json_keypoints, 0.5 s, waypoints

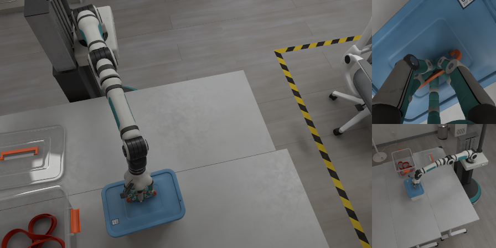R 161 -831 168, -13 -34 -93, -5 94 -34, 15, tips 0 -8 143, 10 -1 148, 8 14 146, -13 18 145, -12 0 146. Camera 277 -1234 1345, 9 50 -86, 98 -22 -2
{"arm": {"points": [176.7, -789.6, 279.5, 161.8, -847.1, 173.8, 159.9, -814.3, 162.0], "thumb": [0.0, -8.0, 142.9], "index": [10.2, -0.6, 148.3], "middle": [7.7, 14.3, 146.4], "ring": [-13.1, 18.0, 144.7], "little": [-11.9, 0.3, 145.7]}}

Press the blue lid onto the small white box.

{"arm": {"points": [177.2, -788.8, 285.3, 162.1, -839.8, 177.2, 161.1, -820.9, 170.3], "thumb": [0.0, -6.3, 142.6], "index": [6.5, 3.4, 146.0], "middle": [5.7, 8.6, 144.5], "ring": [-12.8, 17.8, 144.6], "little": [-7.8, 0.5, 144.1]}}
